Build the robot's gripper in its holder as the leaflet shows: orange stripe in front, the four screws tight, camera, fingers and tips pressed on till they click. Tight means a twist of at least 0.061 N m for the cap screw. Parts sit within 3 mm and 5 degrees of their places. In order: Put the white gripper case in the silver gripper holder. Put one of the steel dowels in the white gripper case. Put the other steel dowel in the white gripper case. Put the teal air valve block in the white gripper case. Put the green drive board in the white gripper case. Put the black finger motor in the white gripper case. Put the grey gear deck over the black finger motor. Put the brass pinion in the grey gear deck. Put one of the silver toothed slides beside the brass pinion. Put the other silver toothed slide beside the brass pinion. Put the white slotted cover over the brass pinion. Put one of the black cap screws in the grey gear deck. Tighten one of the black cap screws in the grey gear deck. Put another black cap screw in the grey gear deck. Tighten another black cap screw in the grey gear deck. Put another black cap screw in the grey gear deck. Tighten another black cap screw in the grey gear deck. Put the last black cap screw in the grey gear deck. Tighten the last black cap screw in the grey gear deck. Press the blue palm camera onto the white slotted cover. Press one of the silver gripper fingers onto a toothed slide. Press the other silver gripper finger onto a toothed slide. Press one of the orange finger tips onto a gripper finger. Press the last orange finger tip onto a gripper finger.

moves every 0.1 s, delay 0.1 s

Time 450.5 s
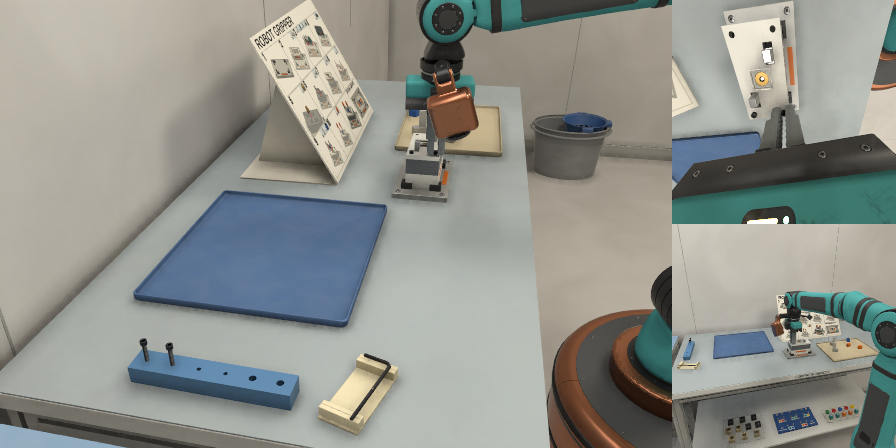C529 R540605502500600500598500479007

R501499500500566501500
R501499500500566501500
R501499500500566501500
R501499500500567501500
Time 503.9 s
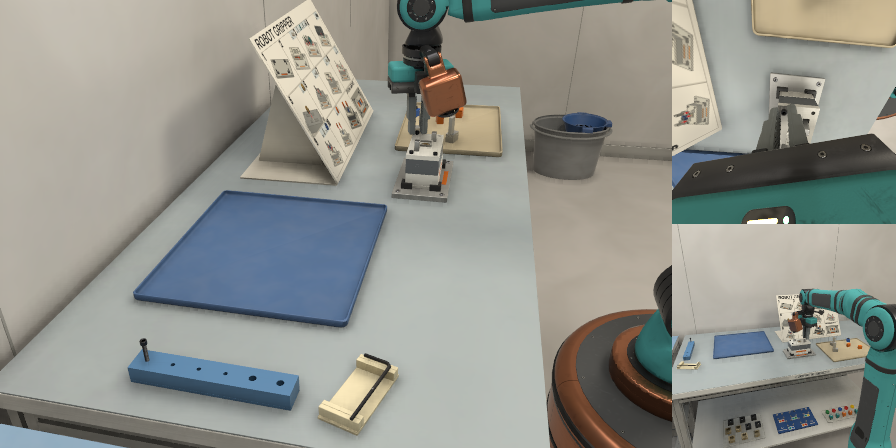C529 R535605527500600500598500521012

R501499500500434500500
R501499500500435500500
R501498500500452500500
R501499500501474500488
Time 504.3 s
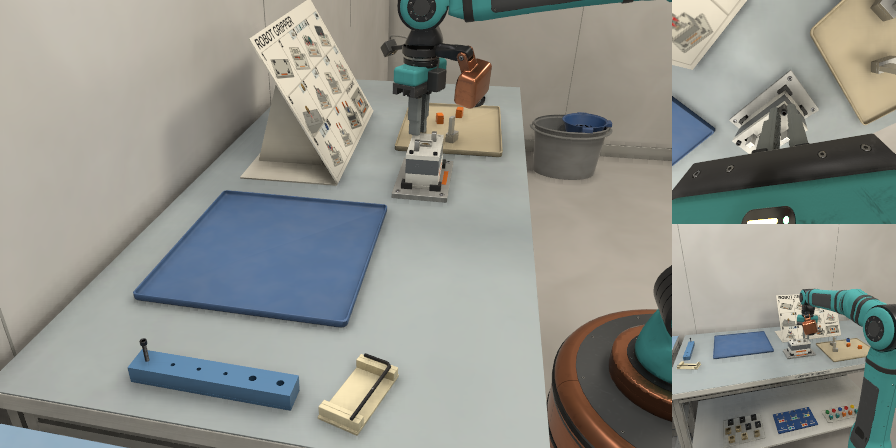C529 R535605527500600500553500585012

hold
hold
R501499500500500500500
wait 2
R501499500500523500500
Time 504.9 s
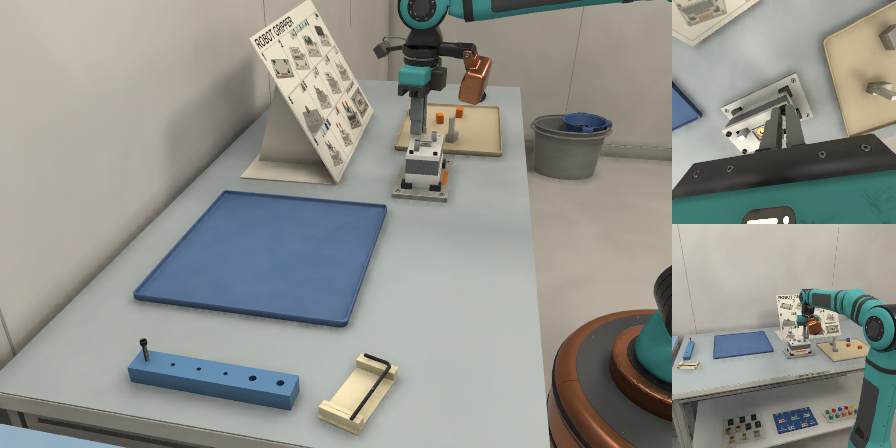C529 R535605527500600500541500591007

R501499500500545500500
R501499500500562500500
R501499500500565500500
R501499500500566501500
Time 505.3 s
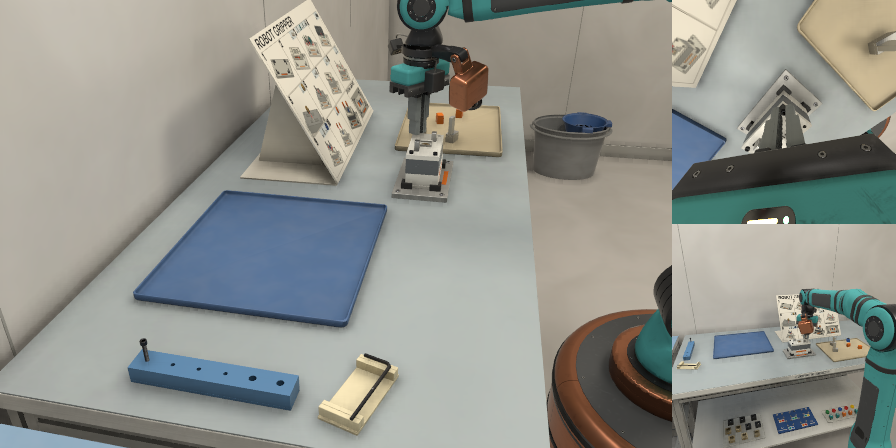C529 R535605527500600501581500559007

R501499500500567501500
R501499500500567501500
R501499500499566501500
R501499500499566501500
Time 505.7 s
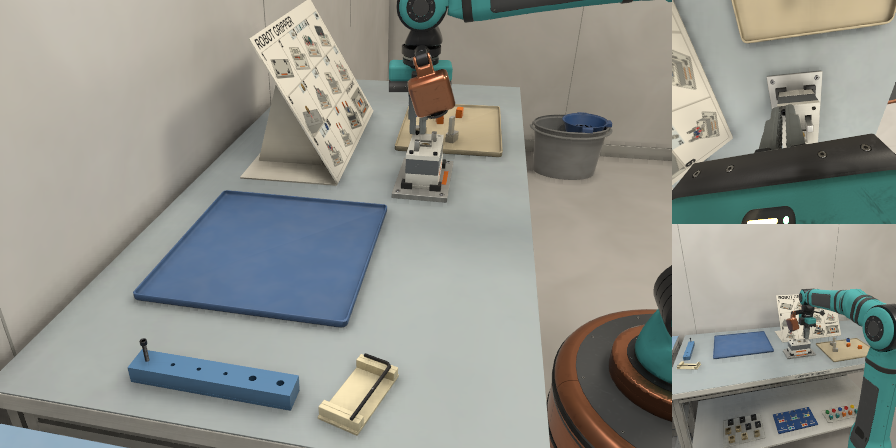C529 R535605527500600501600500491007

R501499500500566501500
R501499500500566501500
R501499500500566501500
R501499500500566501500
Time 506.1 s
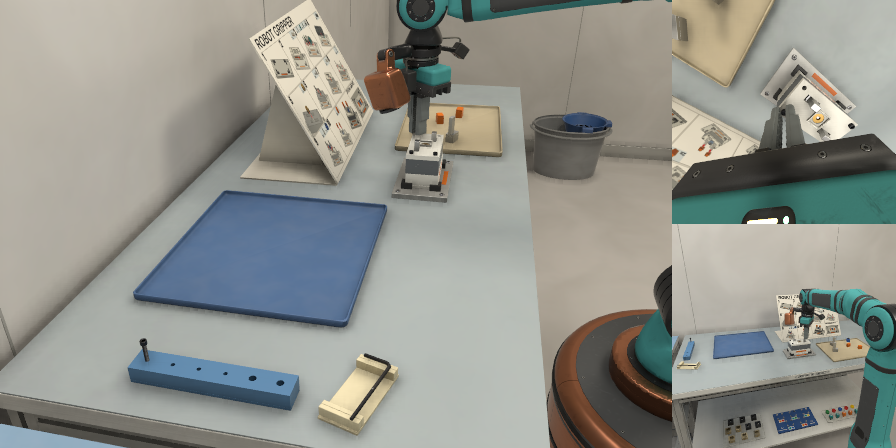C529 R535605527500600500554500416007

R501499500500566500500
R501499500501566500500
R501499500501567500500
R501499500501567500500
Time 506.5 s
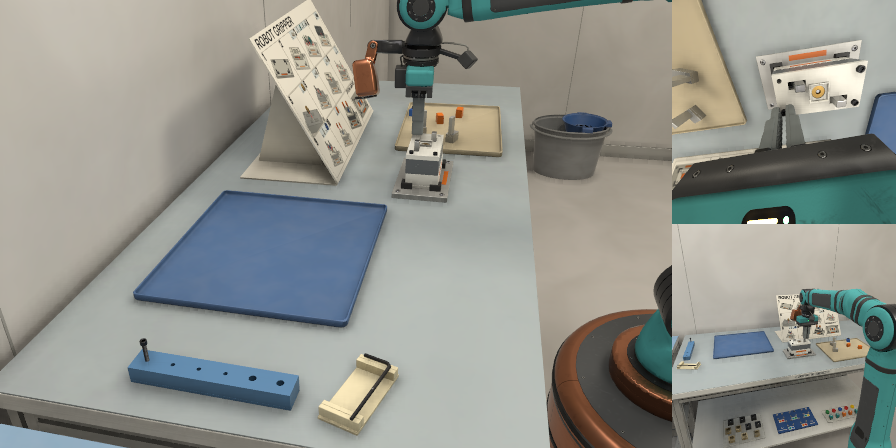C529 R535605527500600500477500403007

R501499500500566500500
R501499500500566500500
R501499500500566500500
R501499500500566500500
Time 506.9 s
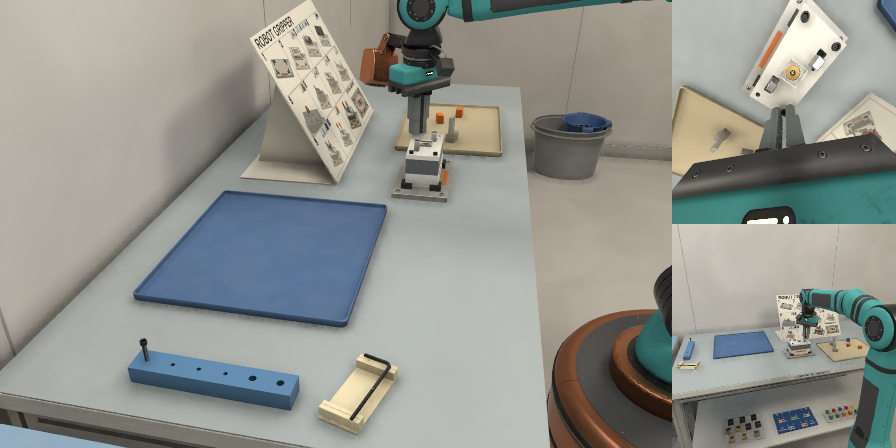C529 R535605527500600500413500450007

R501499500500566500500
R501499500500566500500
R501499500500567500500
R501499500500567500500
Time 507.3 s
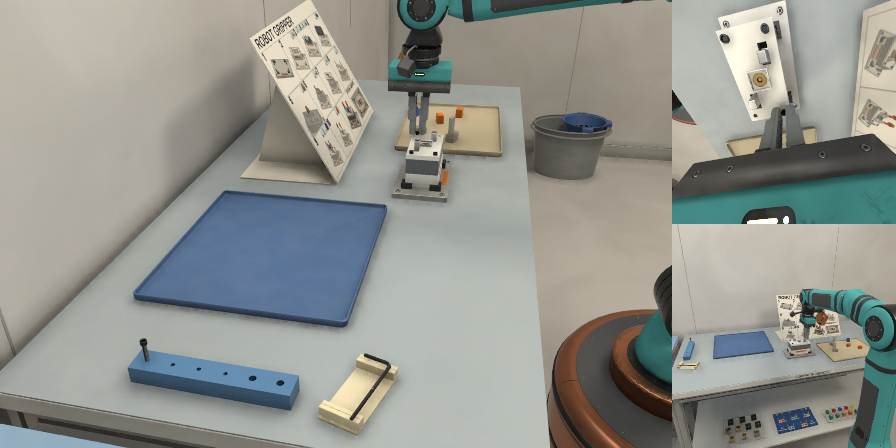C529 R535605527500600500404500528007

R501499500500566500500
R501499500500566500500
R501499500500566500500
R501499500500556500515
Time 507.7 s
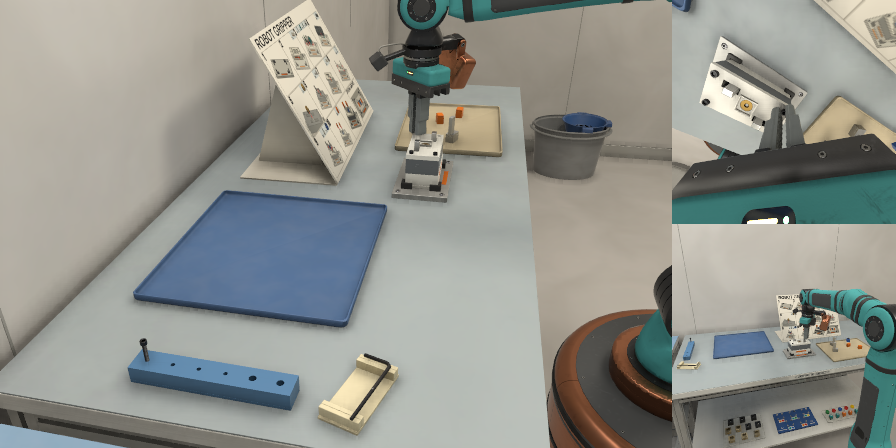C529 R535605527500600500454500589007

R501499500500535500505
hold
hold
R501499499500490500500
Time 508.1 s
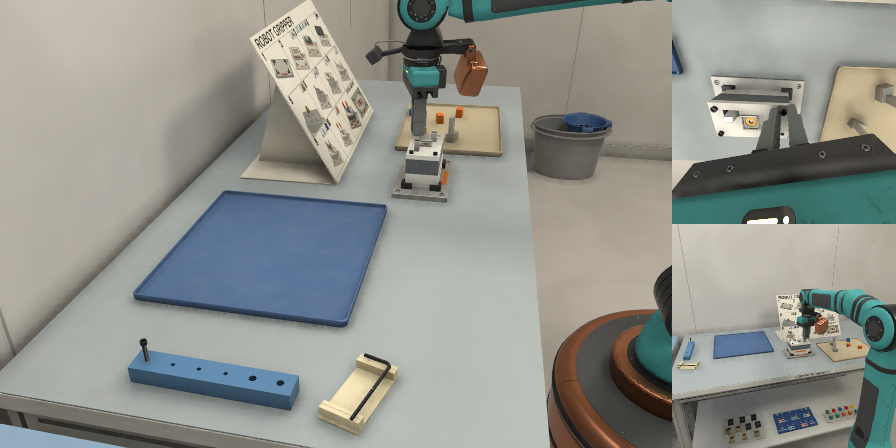C529 R535605527500600500494500600012

R501499499500468500500
R501499500500448500500
R501499500500437500500
R501499500500434500500
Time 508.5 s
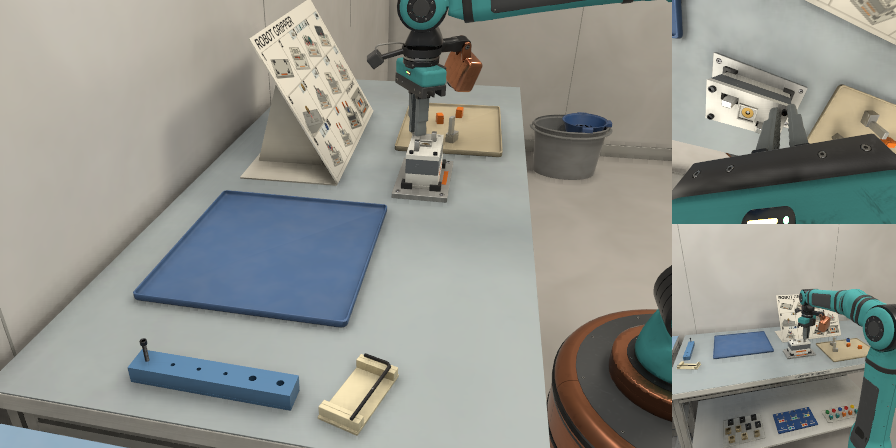C529 R535605527500600500455500589012

R501499500500433500500
R501498500500433500500
R501498500501434500500
R501498500501434500500
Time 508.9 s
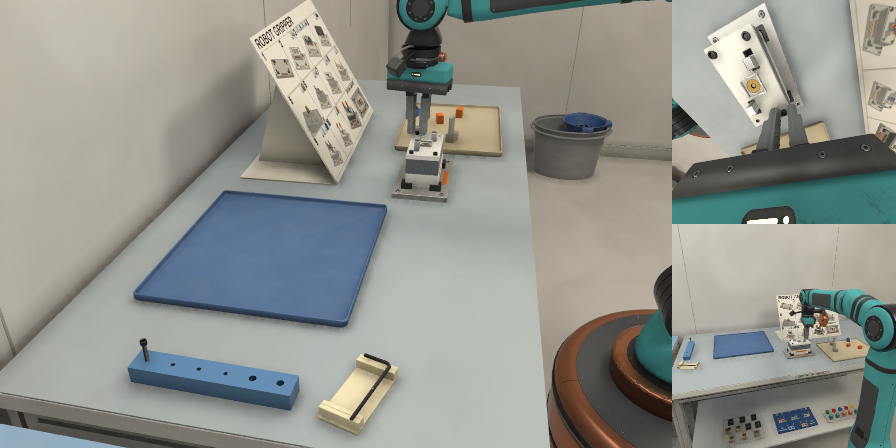C529 R535605527500600500404500529012

R501499500500434500500
R501499500500434500500
R501499500500434500500
R502499500500434501500
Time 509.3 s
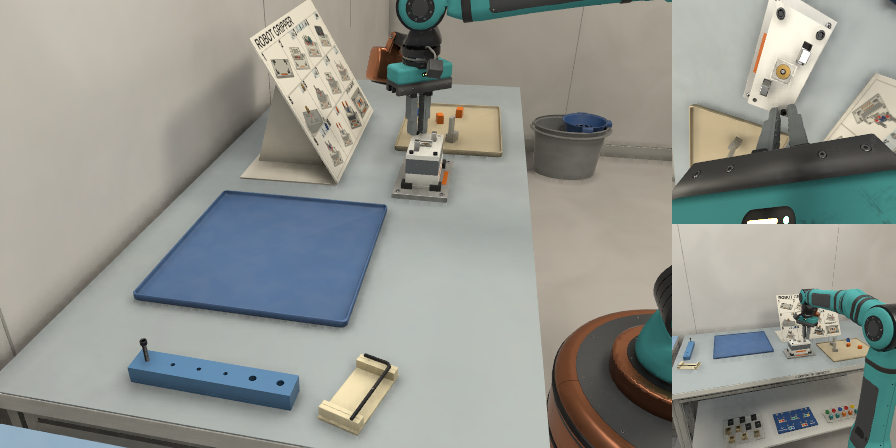C529 R535605527500600500413501451012

R502499500500434500500
R501499500500434500500
R501499500500433500500
R501499500500433500500
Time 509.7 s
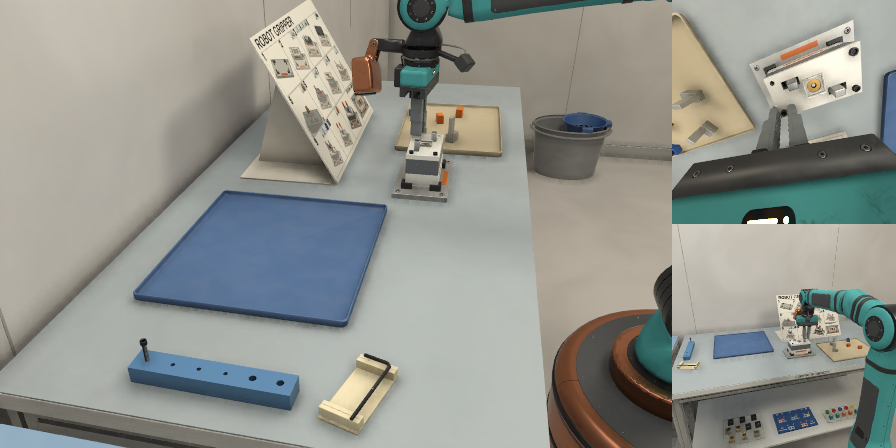C529 R535605527500600501466501406012

R501499500500434500500
R501498500500434500500
R501499500500434499500
R501499500500434499500
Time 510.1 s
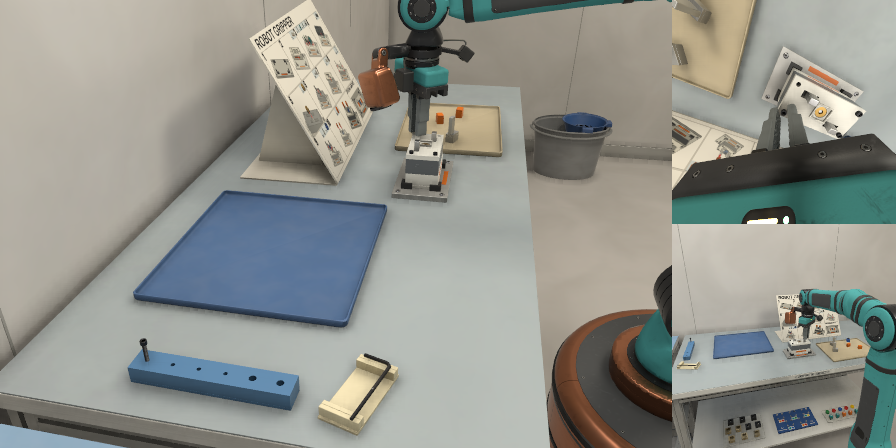C529 R535605527499600501554501416012

R501499500500434499500
R501499500499434500500
R501498500499433500500
R501499500500434500500
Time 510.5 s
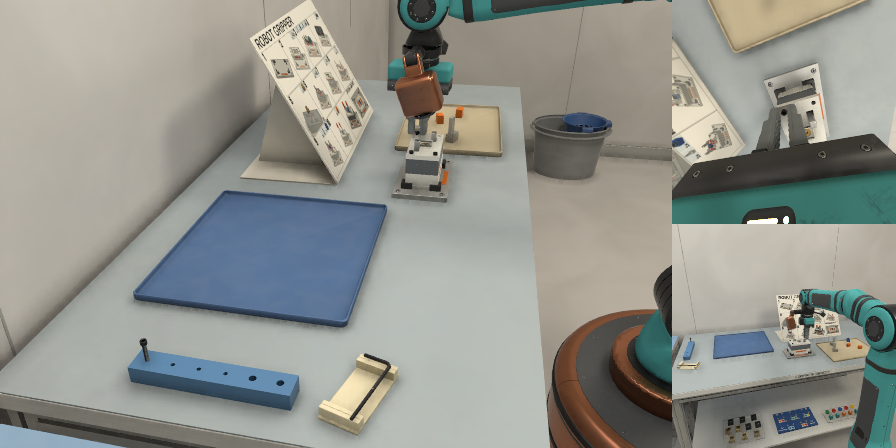C529 R535605527500600500598500480012

R501499500500434500500
R501499500501434499500
R501499500500433499500
R501499500501435500500
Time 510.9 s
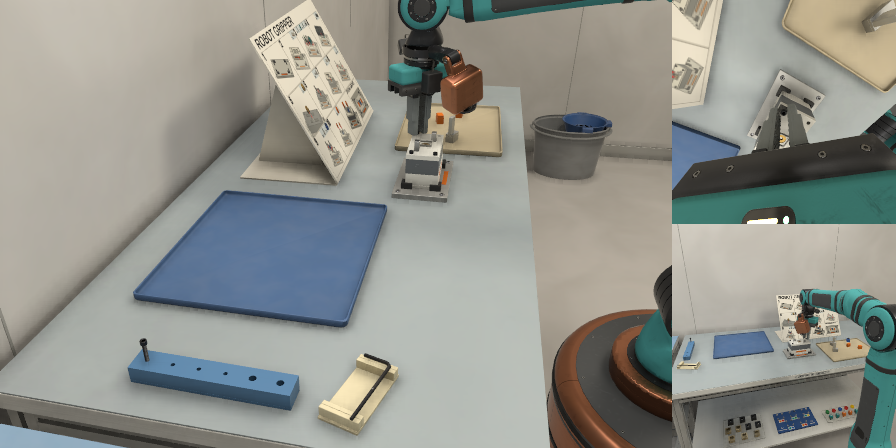C529 R535605527500600500582500558012

R501499500500452500500
R501498499500474500488
hold
hold
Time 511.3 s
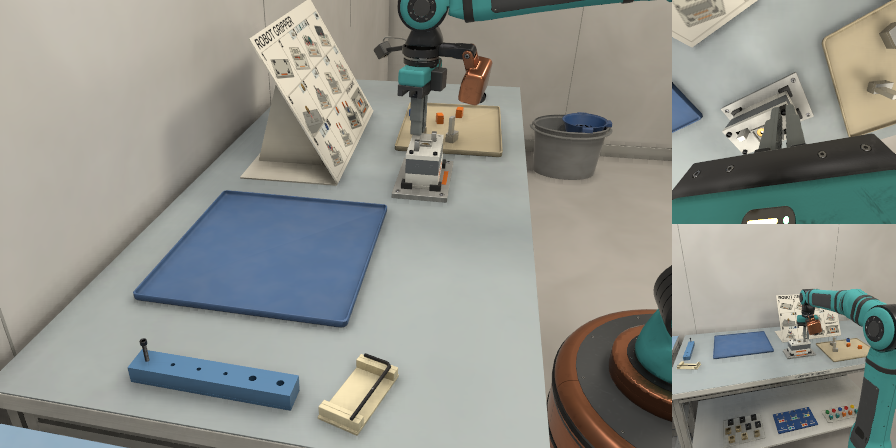C529 R535605527500600500541500591007

R501499500
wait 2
R501499500500523500500
R501499500500545500500
R501499500500562500500
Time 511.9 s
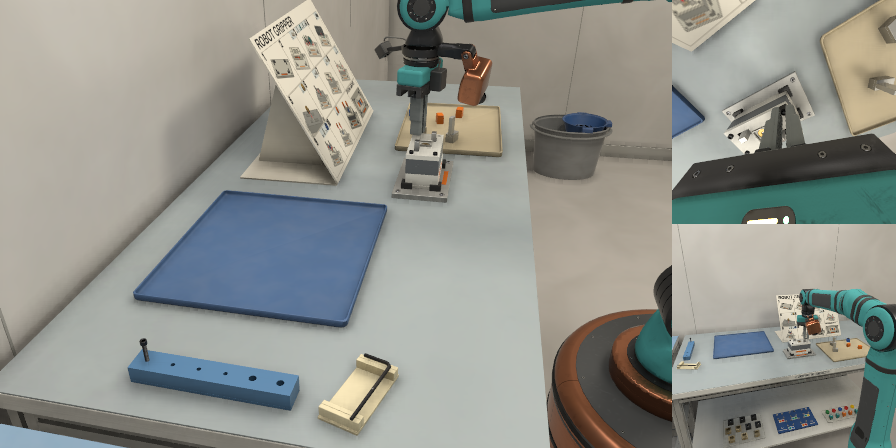C529 R535605527500600500553500585007

R501499500500565500500
R501499500500566500500
R501499500500566501500
R501499500500566501500
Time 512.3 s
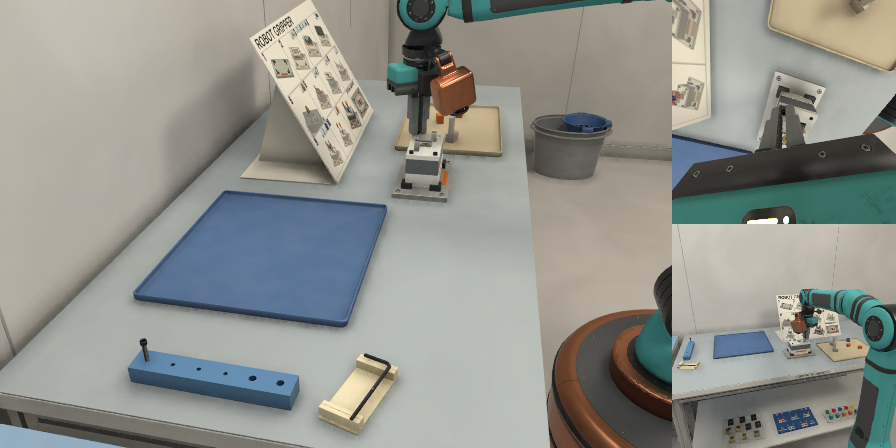C529 R535605527500600500598500522007

R501499500500566501500
R501499500500567501500
R501499500500567501500
R501499500500566501500
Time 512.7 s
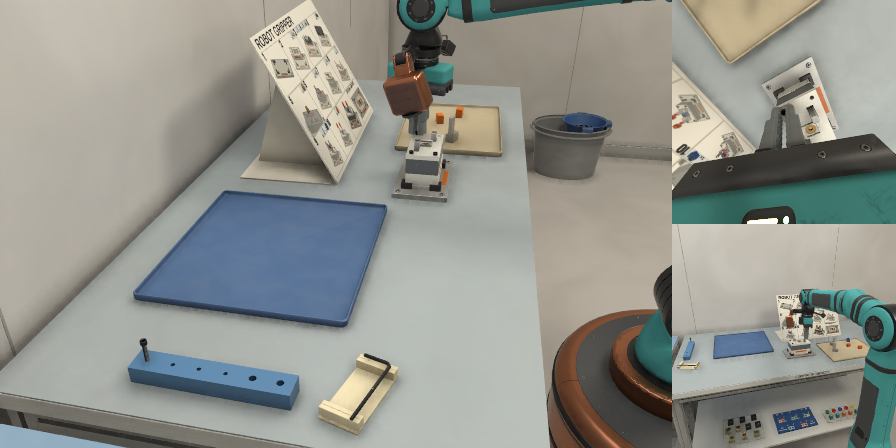C529 R535605527500600500583500444007

R501499500500566501500
R501499500500566501500
R501499500500566500500
R501499500500566500500
